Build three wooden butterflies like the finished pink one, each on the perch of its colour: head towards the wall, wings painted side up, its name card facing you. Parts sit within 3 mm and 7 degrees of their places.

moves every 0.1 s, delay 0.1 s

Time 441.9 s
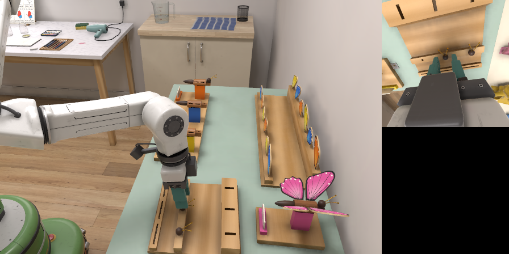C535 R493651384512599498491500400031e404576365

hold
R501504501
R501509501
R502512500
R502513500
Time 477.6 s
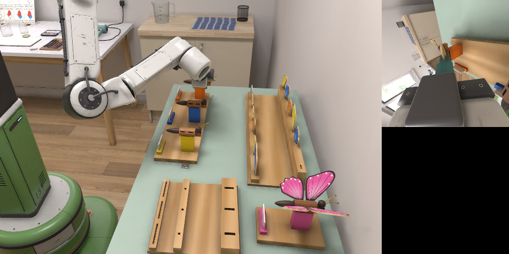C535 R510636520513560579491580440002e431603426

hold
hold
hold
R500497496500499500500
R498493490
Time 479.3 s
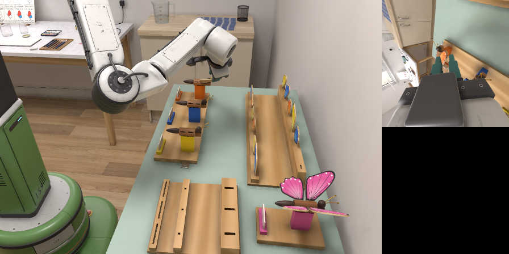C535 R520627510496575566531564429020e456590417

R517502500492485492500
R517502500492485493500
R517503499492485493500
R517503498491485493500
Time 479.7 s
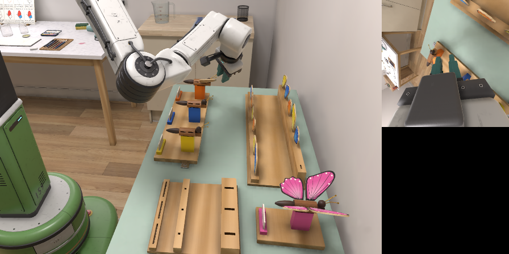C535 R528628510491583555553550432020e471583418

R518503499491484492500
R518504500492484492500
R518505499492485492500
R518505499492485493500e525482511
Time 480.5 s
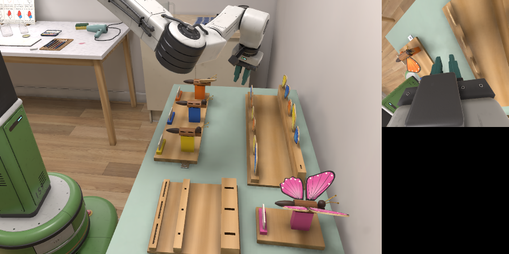C535 R544632509492596526588519457020e494569427

R516505499493487494500
R513505499494489495500
R510504499495492496500
R508504500496494496500
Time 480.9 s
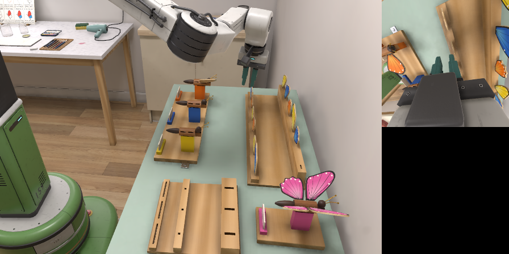C535 R551635508496599515596508474020e500565433

R507507500497494496500
R508513500497493497500
R507516501497494498500
R504515502498497498500
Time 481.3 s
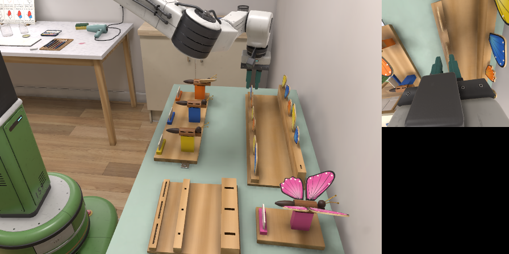C535 R554638508500600509599502483020e502565436

R501510501
R500505500
hold
hold
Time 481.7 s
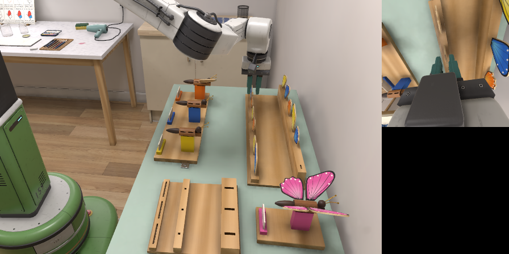C535 R555643509501600507599500486020e503566438

hold
R500506501e501500502
R500513502501500501500e501503505
R500515501
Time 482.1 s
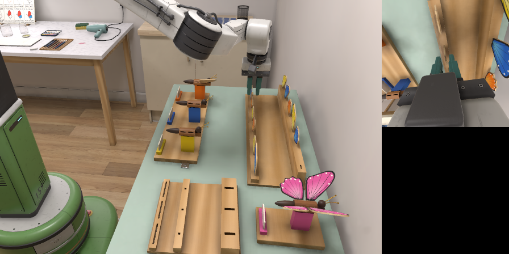C535 R555645509501600508599500486020e503566438

R500513501
R499508501
hold
hold
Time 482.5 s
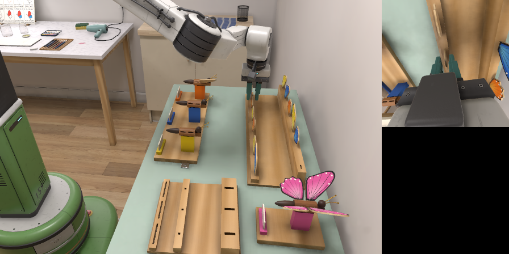C535 R555650509500600508599501486020e502569440

R500499500500499500480
hold
hold
hold
hold
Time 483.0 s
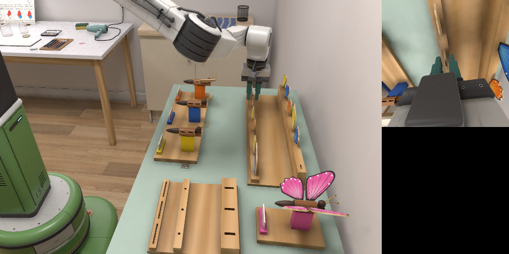C535 R555650509500600508599501487019e502569440

hold
hold
hold
R500499500499500500500
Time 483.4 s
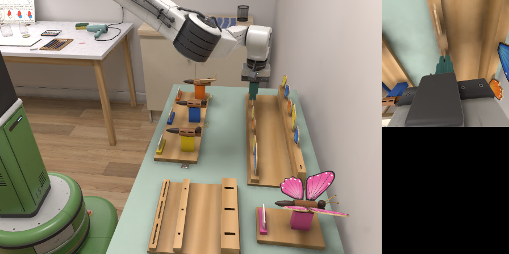C535 R555650509501600508599501487002e502569440

R500498501495500500500
R500495502492500500500
R500488502494500500500
R499484501
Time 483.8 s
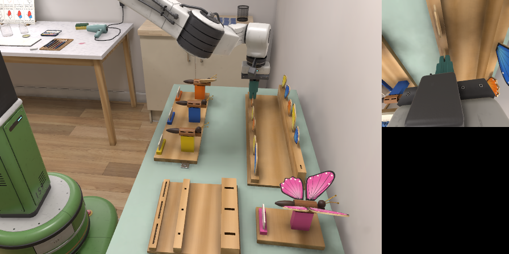C535 R555648510500600501599500487002e505567443

R500488500
R500495500
hold
hold
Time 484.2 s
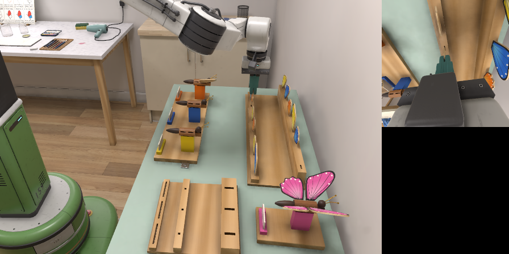C535 R555644510500600500599500487002e506565443

R500492500
R500482500500501500500
R498469500e504484492
R496460500501502501500e505479490
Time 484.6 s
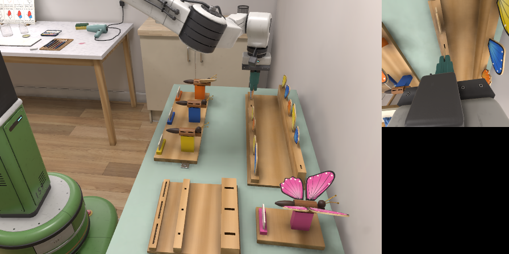C535 R555639510500600500599500486002e506564442

R494458500502504502500e503481489
R491462500503506503500e500486489
R487471501505509504500
R484479501506512505500
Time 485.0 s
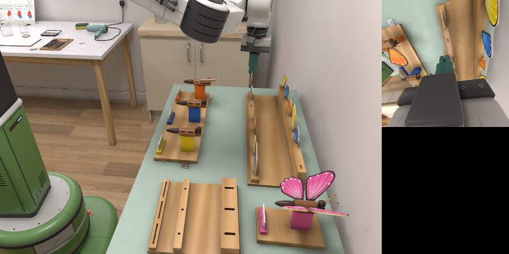C535 R552622510498600504598503479002e507556437

R480483501507514506500
R478484501508515507500
R478486501509515507500
R478488502509515507500
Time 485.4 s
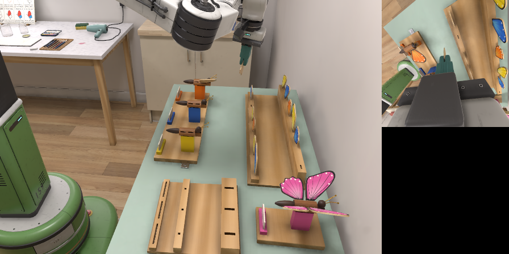C535 R544615511492598516590514460002e502558430

R478490502508516507500e484510485
R479491502508516507500e482510484
R479493501508515506500
R479495501508515506500
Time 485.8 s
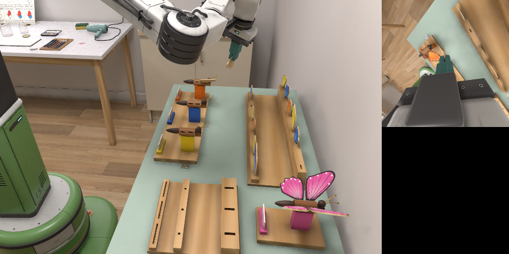C535 R534610512488594531577529443002e495563423

R478498502508516507500
R479500502508516507500
R479501501508515506500
R480503501509515506500
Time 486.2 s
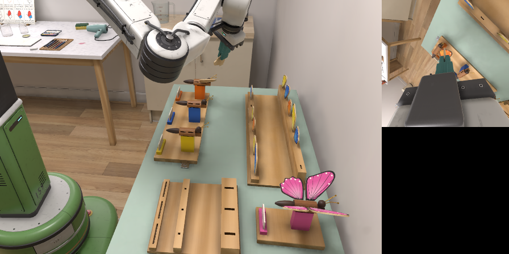C535 R525610512488589545558543431002e483571418

R479506501509515507500
R480507501508516507500
R480509501507516507500
R480512501508515506500e458523498
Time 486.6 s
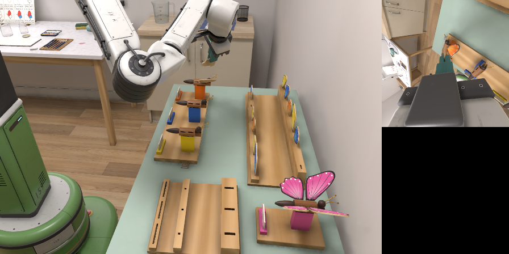C535 R516612513492581558536557426002e468582415

R480514501508515506500e454522500
R481515500508516506500e452520503
R482515500507514506500
R484515500506512505500
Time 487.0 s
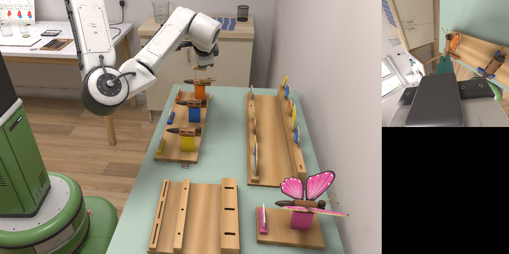C535 R508619513500573569513568428002e448592416

R488512500505510504500
R491510501504508503500
R492510501503506503500
R492512503503506503500
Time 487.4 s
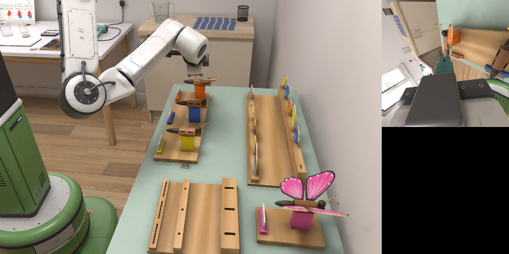C535 R503624514507568573499574432002e433596418

R493516508503506503500
R495519513503505502500
R498516513502503501500
R500510511
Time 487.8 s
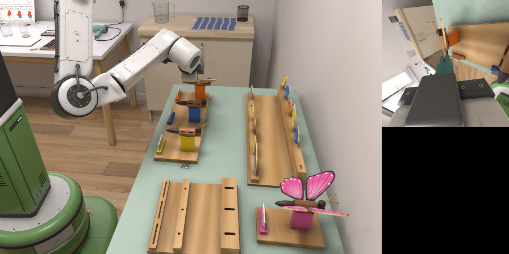C535 R501631518510564576491576436002e427598421

R500505506
hold
hold
hold
R501501501
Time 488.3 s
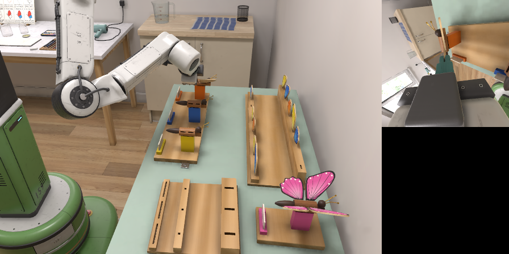C535 R501633520510564576491577436002e427600423

R502503502
R501504503
R501504504
R500504505
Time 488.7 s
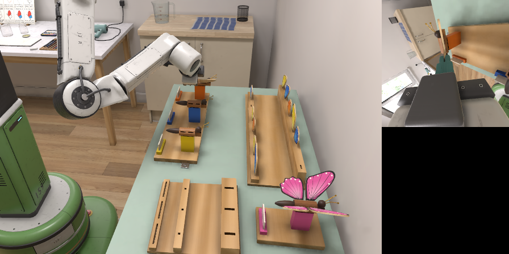C535 R501634521510564576491577436002e427601423

R500504504
R500503503503500500500e497503503
R500503501505500500500
R500502500504500500500
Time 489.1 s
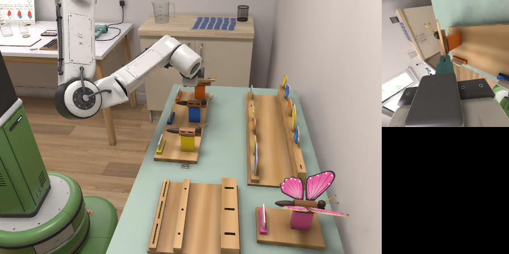C535 R501636522510562578491578439002e427602425

hold
hold
R500501501500500500513
hold
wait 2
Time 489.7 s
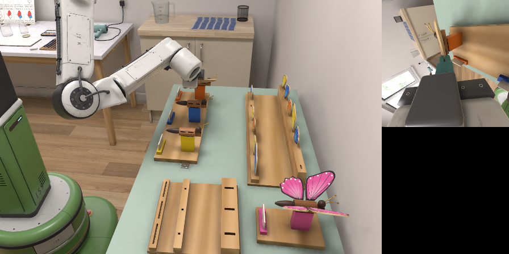C535 R501636522510560579491580441002e426601424

hold
hold
R500499499
R499495494
R499490487500499500505
